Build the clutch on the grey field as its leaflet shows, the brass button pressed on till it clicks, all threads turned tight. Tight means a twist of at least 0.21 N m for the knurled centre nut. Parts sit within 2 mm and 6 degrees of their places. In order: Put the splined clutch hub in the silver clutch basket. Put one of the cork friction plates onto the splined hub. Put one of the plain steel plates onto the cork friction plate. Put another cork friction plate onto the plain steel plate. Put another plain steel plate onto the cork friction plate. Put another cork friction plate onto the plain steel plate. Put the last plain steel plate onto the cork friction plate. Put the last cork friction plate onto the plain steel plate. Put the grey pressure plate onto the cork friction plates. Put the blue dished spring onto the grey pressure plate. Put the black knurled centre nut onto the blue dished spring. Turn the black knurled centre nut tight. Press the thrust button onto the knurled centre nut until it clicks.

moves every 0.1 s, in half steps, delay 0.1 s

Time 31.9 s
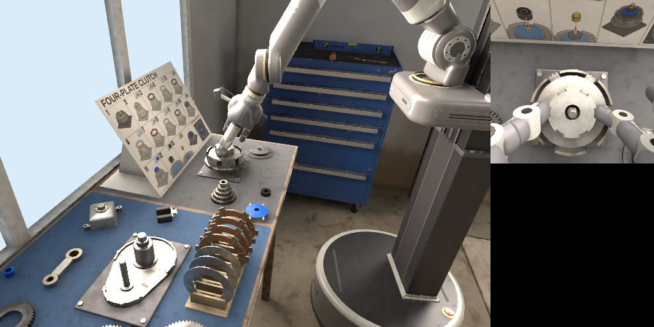C530 R490622480459591512525499597050t500462676i530594676m500535678r470594676e573483503

R502514500
R502514500
R500510500
R500506500
hold
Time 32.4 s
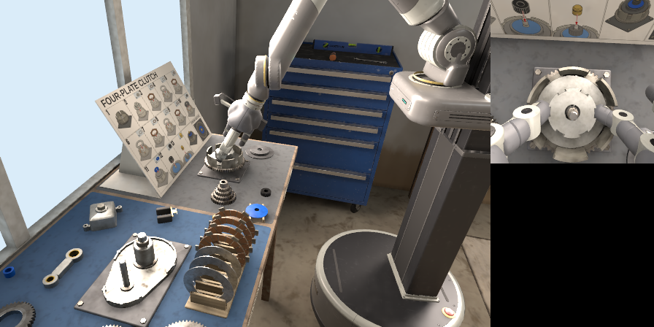C530 R490625480459591512525499597050t500462676i530594676m500535678r470594676e572485502

hold
R502502500t500510498m500484496
R502502500500500500500t500501500m500499500
Rt500498500m500501500
Rt500497500m500503500
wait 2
Rm500503500
Rt500497500
Rm500504500
Rt500496500
Rm500505500
Rt500496500
Rt500496500
Rm500506501
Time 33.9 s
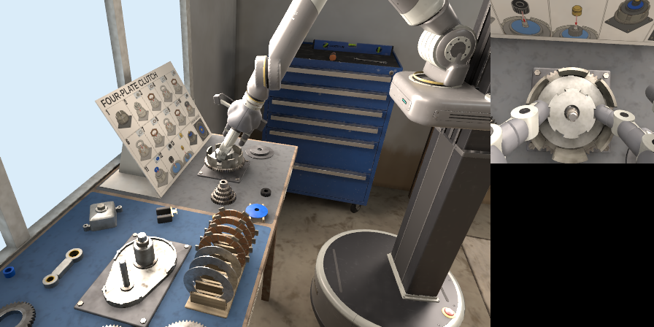C530 R490625481459591512525498597054t500460675i530594676m500537677r470594676e572485502

Rt500495500
Rm500506501
R502488498m500506501
R504462498m500506501
R506444498496504502500t500496501m500502500
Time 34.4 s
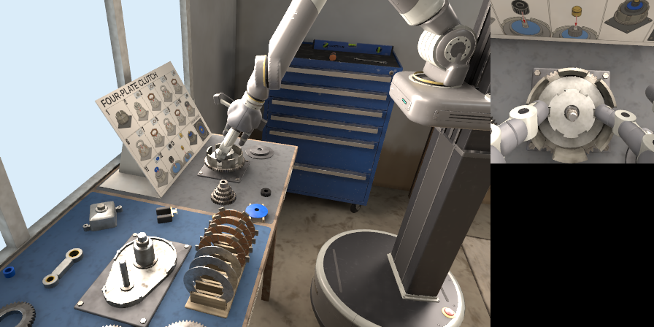C530 R490625481460591512525498597059t500458675i530594676m500540678r470594676e572485502

R510444501490508503500i500513494m500501500r500513494
R514454497484512505500t500491500i500517491m500508499r500517491
R521466493477516508500t500483500i500517490m500517500r500517490
R523474486475520508500t500476500i500516489m500524500r500516489
R525480484474520506500t500476500i500514490m500524500r500514490
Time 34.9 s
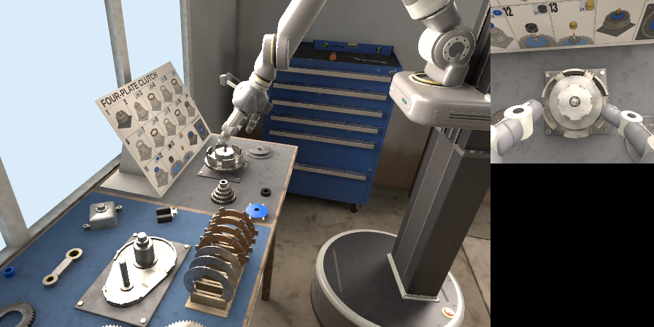C530 R494611479455589504535514592085t500446676i530611667m500553678r470611667e583473505

R523482480472520506500t500482500i500511492r500511492
R522484477472520506500
R522486469470518502500i500502498r500502498
R520488465470518500500i500502498r500502498
R516488467470518500500
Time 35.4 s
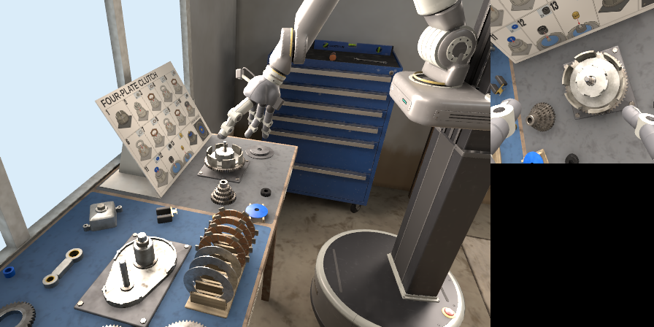C530 R499606472451587490549537579124t500425676i530623659m500573678r470623659e590468500

R517490459470518498500i500503497r500503497
R513492457470518496500
R513494457470516494500
R511494453470516494500
R510496449470516492500i500504496r500504496
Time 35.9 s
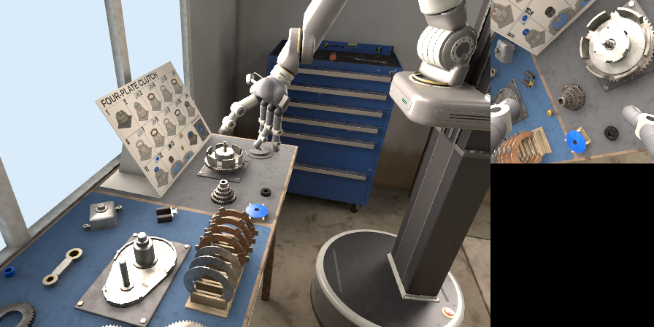C530 R503603461450583474563555555126t500424676i530622659m500573678r470622659e594466494

R510498445471514490500
R506498446471514488500
R504498442471514486500
R502500440471514484500
R500504440471512482500
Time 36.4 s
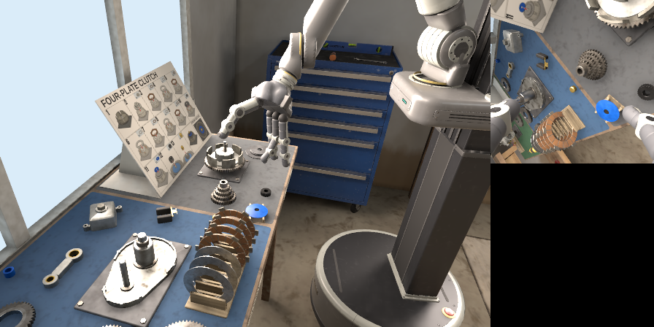C530 R506602445453578459575560527126t500424676i530622659m500573678r470622659e591468497

R498502440473512482500
R496504440473512480500
R494504435475512478500
R492506437476510476500
R490506439476510476500
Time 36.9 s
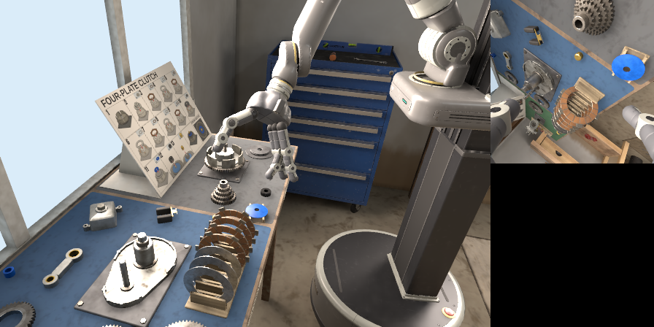C530 R505603427461574445588548503126t500424676i530622659m500573678r470622659e581475504

R486506441478510474500
R486506437480510473500
R484508439482510471500
R484508441482510471500
R482508447484510473500
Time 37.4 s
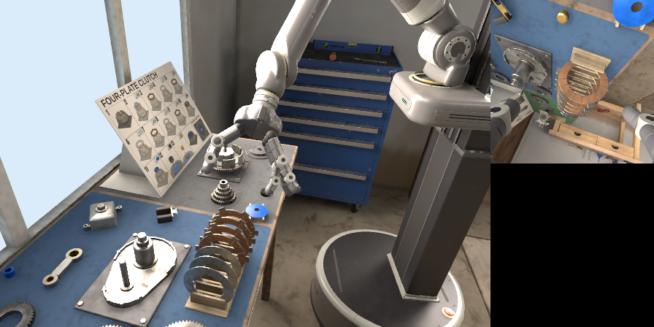C530 R501605408475570433597520485126t500424676i530622659m500573678r470622659e571487496

R481508453488510475500
R484504463491506479500
R490502475495504486500
R495502490496504494500
R498500496
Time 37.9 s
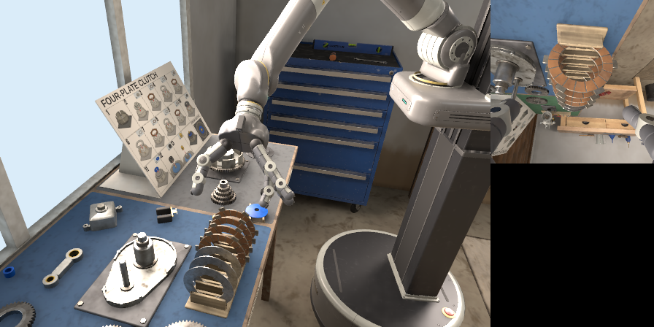C530 R497607398484567428597499478126t500424676i530622659m500573678r470622659e568493488

R500498500500500500500
hold
R500500500
hold
R504518500
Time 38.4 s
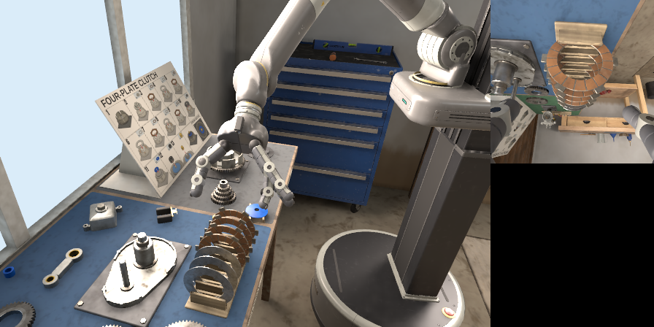C530 R497607397484567428597499477126t500424676i530622659m500573678r470622659e568493488

R510544499
R512562497
R508564495498500502500
R506556496
R502546500
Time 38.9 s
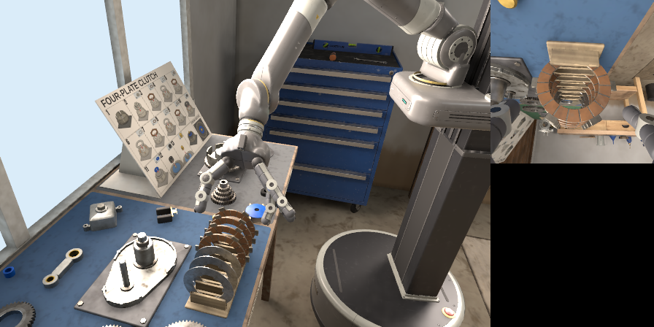C530 R500620396484567427597499477126t500424676i530622659m500573678r470622659e562502490

R500530500
R502516498
R500506500
hold
hold
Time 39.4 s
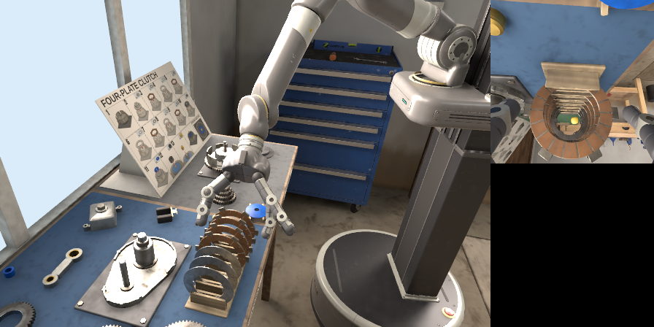C530 R500626396484566427597499477126t500424676i530622659m500573678r470622659e560506490

R500500500
Rt500501500i500503498m500499500r500503498
Rt500509500m500491500
Rt500512500m500488500
hold
Rt500502500m500499500
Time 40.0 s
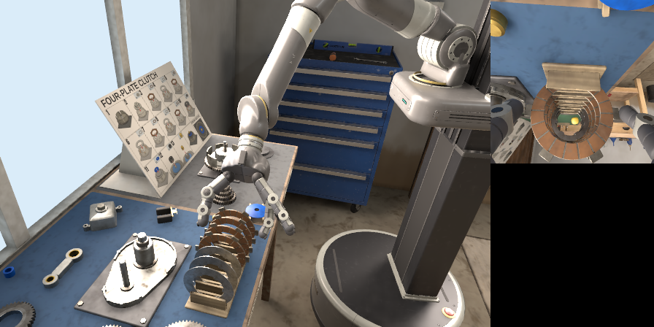C530 R500626396483567427597499477112t500431676i530624657m500566678r470624657e560506490

Rt500497501i500499501m500494501r500499501
Rt500500501i500493506m500489501r500493506
Rt500503501m500488501
Rt500509500i500492506m500488500r500492506
Ri500492506r500492506
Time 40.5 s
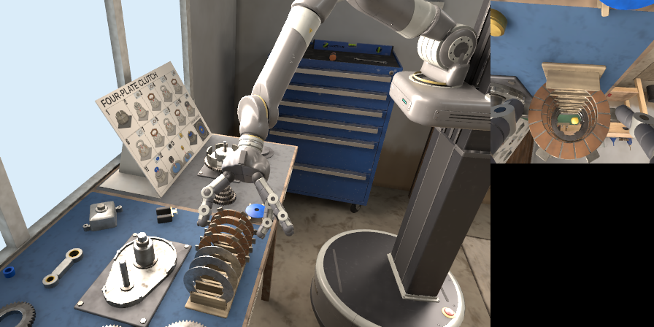C530 R500626396483566427597499477111t500429677i530619662m500563678r470619662e560506490

Rt500509500i500492506r500492506
Ri500492505r500492505
Ri500492505m500488500r500492505
Ri500492505r500492505
R500484502502500500500t500507501i500492505r500492505
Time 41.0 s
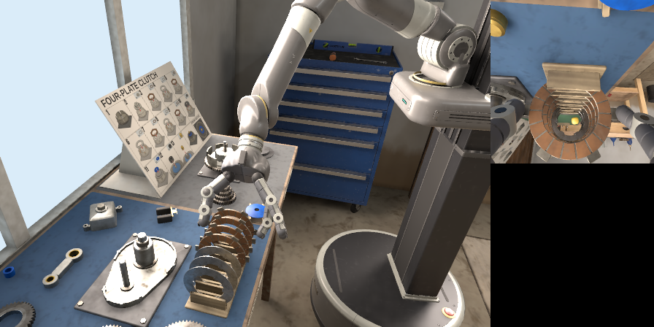C530 R500626396483567427597499477110t500430676i530607670m500564678r470607670e560506490

R500462504504498500500i500492505r500492505
R499450512506494504500
R498454526512490507500
R495464538517484511500
R495474544523480514500
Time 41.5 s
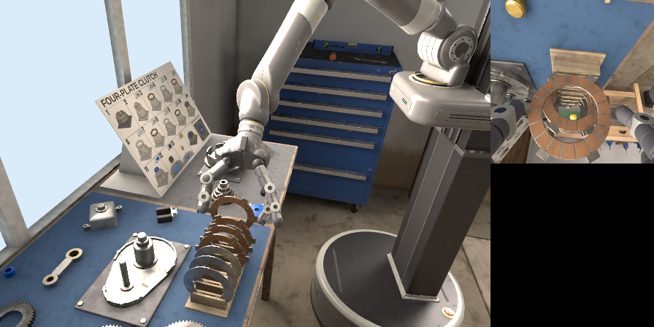C530 R499618400484570430598503481110t500430676i530598675m500563678r470598675e565497488

R495482550525480514500
R492482554527478516500
R492482558527478516500
R494484558527480514500
R494486558527480514500
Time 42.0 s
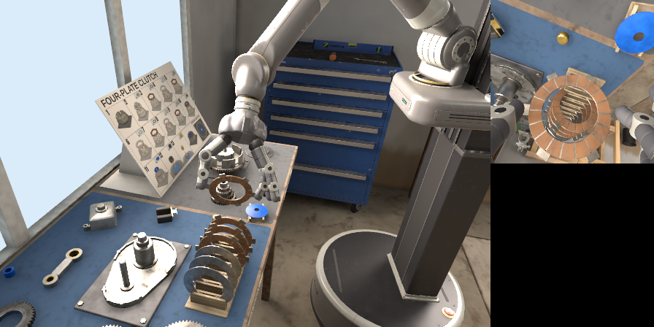C530 R497612414485582445598520504110t500430676i530598675m500563678r470598675e573488483

R494486560527478516500
R494486562527478516500
R494486562525478514500
R494488560525480514500
R494492560527480516500e520482495
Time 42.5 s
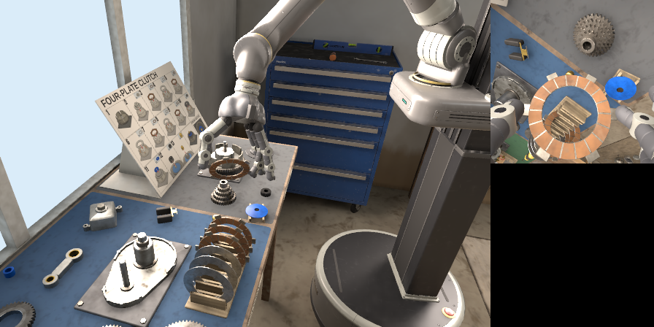C530 R495608433482592465590530532110t500430676i530598675m500563678r470598675e581480480

R494492560527478516500
R494492560527480514500
R494494558527480514500
R494494556527480516500
R496498556525480516500
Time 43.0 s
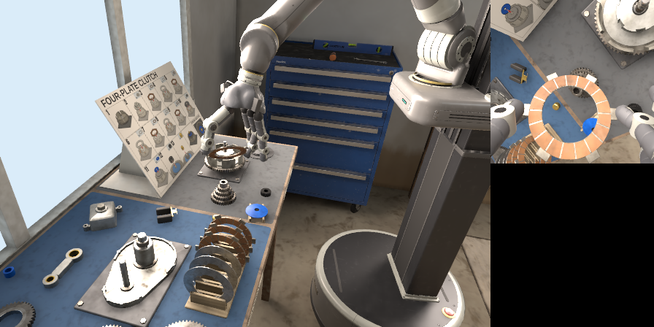C530 R494606448474595482578531554110t500430676i530598675m500563678r470598675e585477478

R496498556525480516500
R494500554527478516500
R497504548527478516500
R497506546527480516500
R497506544525480516500
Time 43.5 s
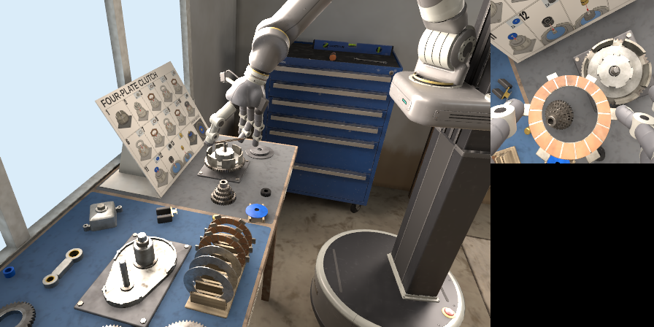C530 R492606465461592500558525578110t500430676i530598675m500563678r470598675e591475473

R497510542525480516500
R497514540527480516500
R500516534527480516500
R500518530525482516500
R500522526525482514500
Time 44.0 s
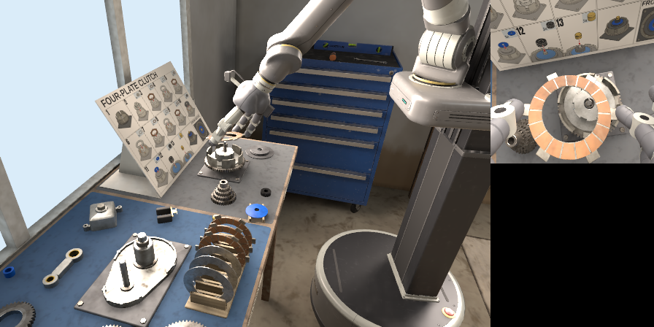C530 R491609476446583512537511592110t500430676i530598675m500563678r470598675e594479462

R499528522523482514500
R499534516517486511500
R499538510511492509500
R502534506508496505500
R502526500
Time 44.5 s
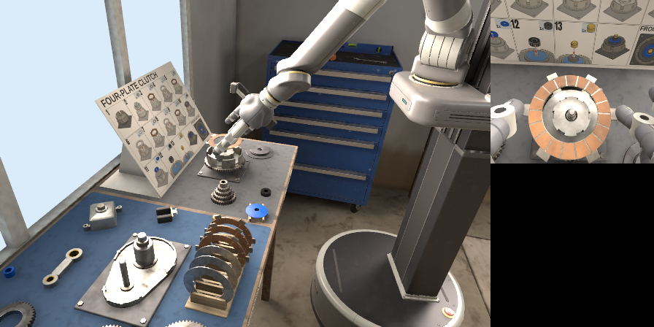C530 R491618481437575517524498597110t500430676i530598675m500563678r470598675e594490449

R500516500
hold
hold
R502500500
R500508502498500500500
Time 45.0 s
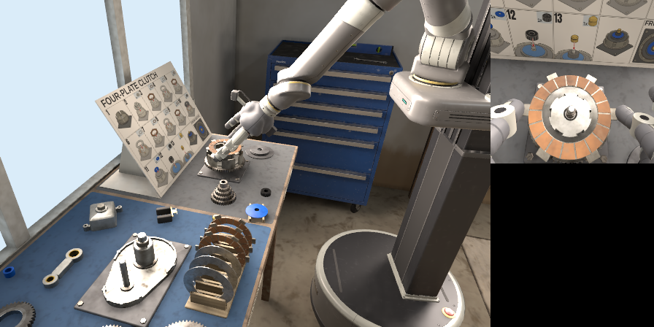C530 R491621481436575518524498597110t500430676i530598675m500563678r470598675e593492448

R498516502496500502500
R498518502
R500516502498500500500
R500516500e492512495
R500518500
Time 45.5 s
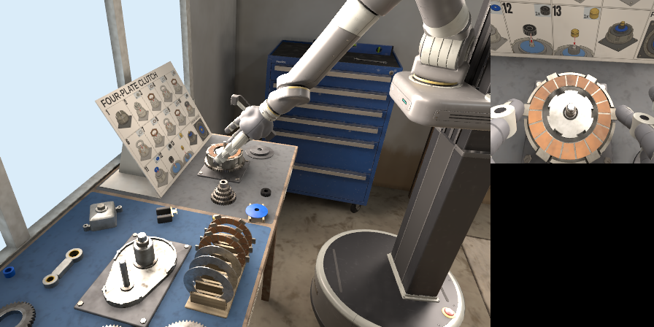C530 R490625481436575516524500597110t500430676i530598675m500563678r470598675e590495448

R500520500
R500518500
R500512500
R500508500t500506501m500492501
Rt500502500m500497500
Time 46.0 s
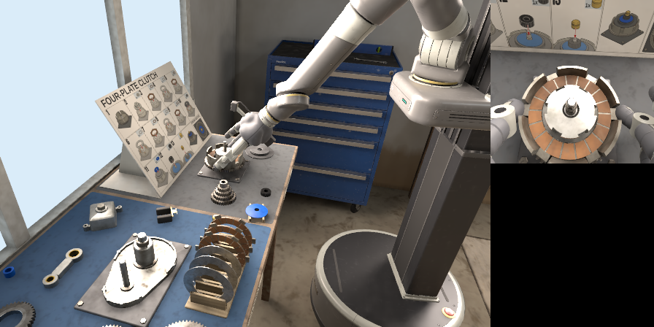C530 R490630481436575516524500597111t500430676i530598675m500563678r470598675e588498446

Rt500499500m500501500
Rt500497500m500502500
Rt500497500m500503500
Rt500496500m500504500
Rt500496500i500513492m500508500r500513492
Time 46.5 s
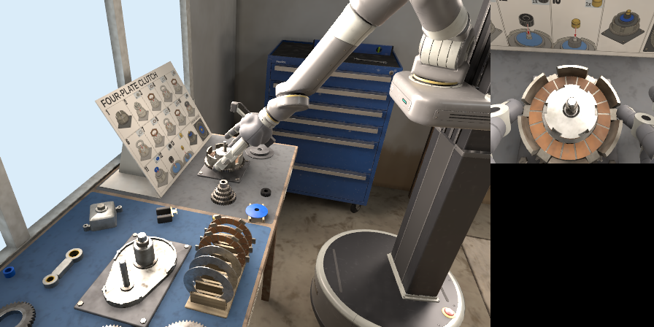C530 R490630481436575516524500597118t500426676i530598675m500567678r470598675e588498446

Ri500519487r500519487
Rt500499500i500520487r500520487
Ri500515489r500515489
Ri500509493r500509493
Rt500501500i500504496r500504496
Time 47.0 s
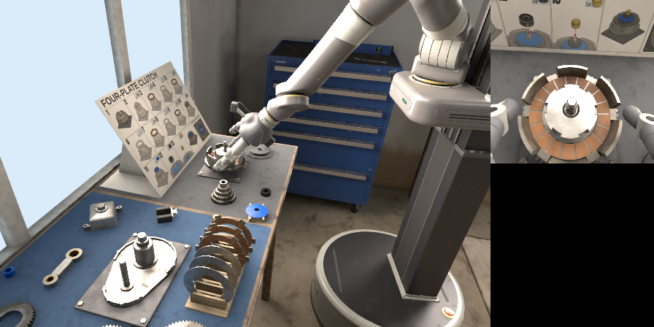C530 R490630481436575516524500597127t500423676i530621661m500573678r470621661e588498446

Ri500505496r500505496
R500496500
R500472500500498500500
R500448498502494500500t500504500m500496500
R498446496504486500500t500508500
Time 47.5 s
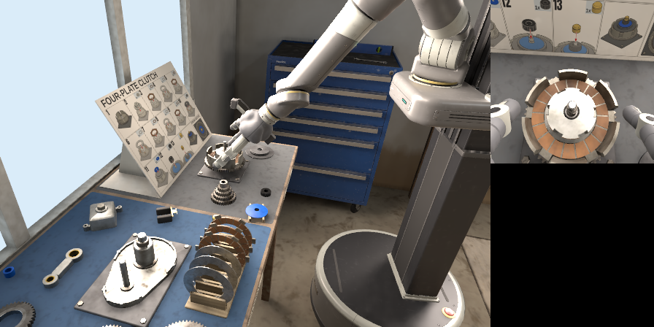C530 R490625481436575515523500597125t500425676i530625657m500573678r470625657e589496447

R494460494506480500500t500503501i500498502m500495501r500498502
R489474489508474501500t500501500i500499500m500497500r500499500
R489484485510468501500t500501500m500496500e494482528
R491488483510464501500e490484527
R491488483510464501500t500503500m500496500r500503497e488486529
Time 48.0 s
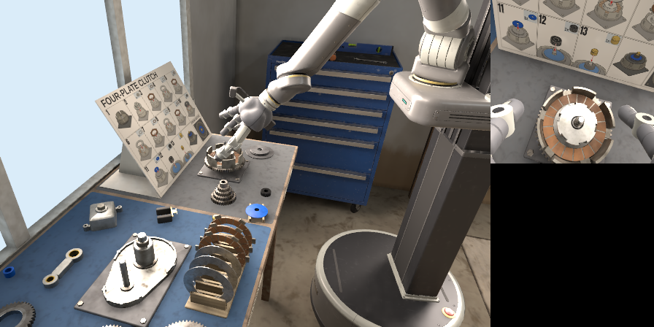C530 R488616477433574503495491599114t500430676i530620661m500567678r470620661e590486456

R489488483508464503500t500504500e488488529
R491490481508466503500e488490527
R491490481510466503500t500499500
R491490479510464505500t500503500i500504497m500493500r500503497
R491490479510464505500t500499500i500506495m500499500r500504496
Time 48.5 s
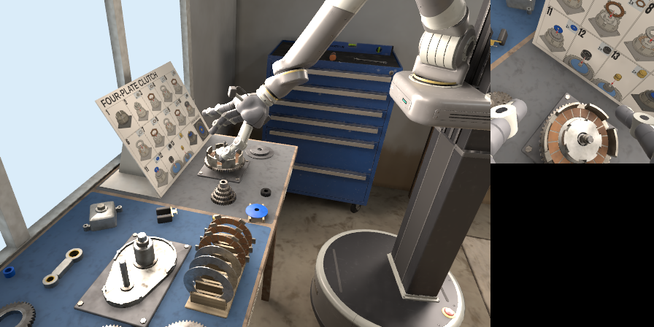C530 R485614472432572489466482592109t500432676i530619662m500564678r470620661e588484462

R491490479510466505500t500504500i500504497m500494500r500503497
R492492477508466505500t500502500i500503497m500503500r500505496e491500513
R492492477508466507500
R494492476510464507500
R494492476510464507500r500504496
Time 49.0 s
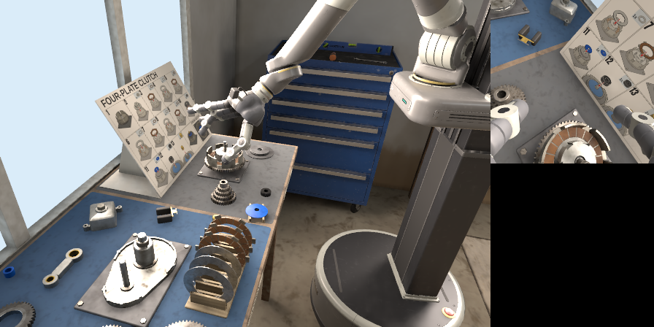C530 R483611465435571473439471574105t500434676i530624657m500562678r470622660e585483466

R494492476508466507500
R494494474508466507500
R494494472509466509500r500504496e490510499
R494492472509466509500e492512495
R494492470507466509500
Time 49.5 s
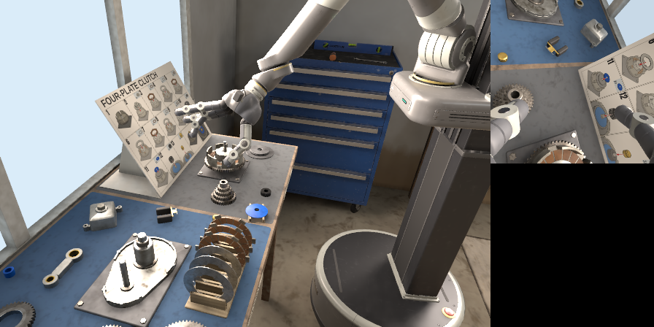C530 R482609457441569459421460546105t500434676i530625657m500563678r470621660e583485468

R494494472507466509500
R496494472507466511500
R496494470507466511500
R494494470507466511500
R496496470509466511500e491516491
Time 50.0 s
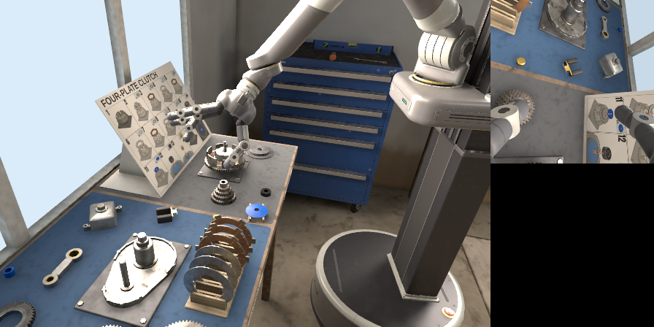C530 R480607447452568445415449512105t500435676i530625657m500563678r470621660e579488469

R496496468509468511500e493516489
R496494464507468513500e490516493
R498496468507466513500e488516495
R498496468507466513500e488516495
R498496466507466513500e490516495
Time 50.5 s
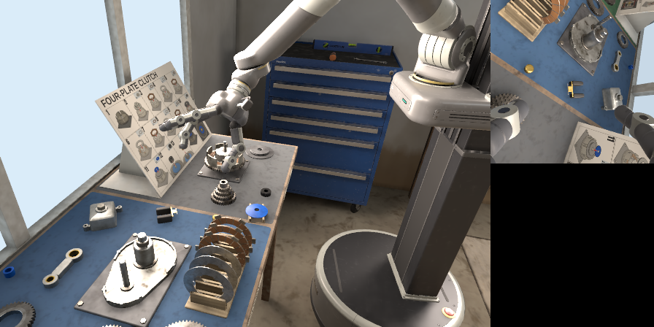C530 R480606439462568437421441483105t500434676i530625657m500563678r470621660e577492467

R498496464507468513500e490518495
R498496466507468515500e492518493
R498496466507468515500
R500496464507468513500
R501496462507466515500
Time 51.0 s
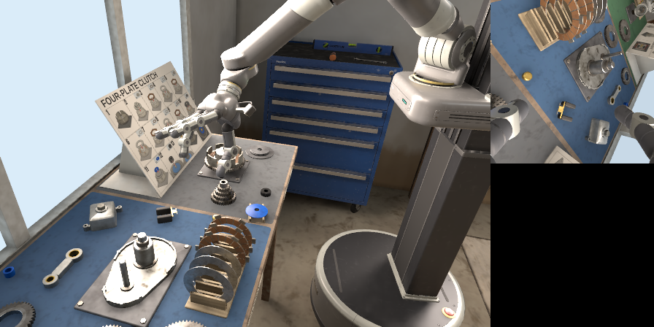C530 R480605428475569432442433453105t500435676i530625657m500563678r470621660e574497465

R500498464505468514500
R500498464505468514500
R500498464507468515500
R503498462507468517500
R503498462507468517500
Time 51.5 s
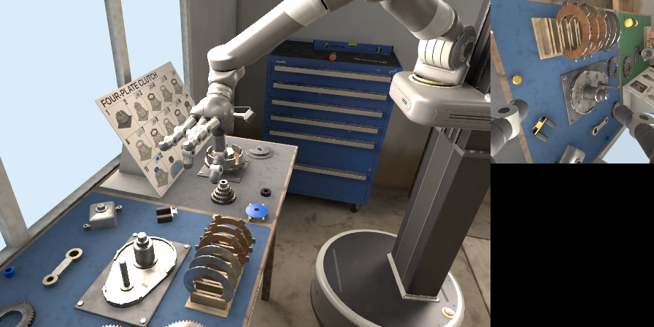C530 R480605417487571431470431435105t500435676i530625657m500563678r470621660e572503462

R503498462507468517500
R505498462507468515500
R505498462507470517500
R505498462507470517500
R505498462507468517500
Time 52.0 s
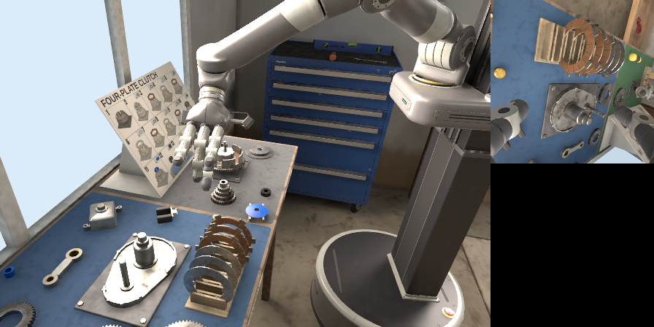C530 R481605407497575434503434425105t500435676i530625657m500563678r470621660e572508459

R504498464507468517500e501524480
R506500464507470517500
R507500460509470519500
R507500462509470519500
R509500462509470519500
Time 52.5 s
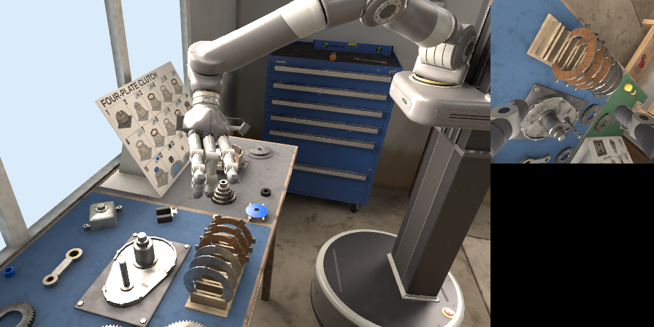C530 R483605396503580440537443426105t500435676i530625657m500563678r470621660e572514454

R508500464509470517500
R508500464509470517500
R510500465509470519500
R512500465509470519500
R510500465509472519500
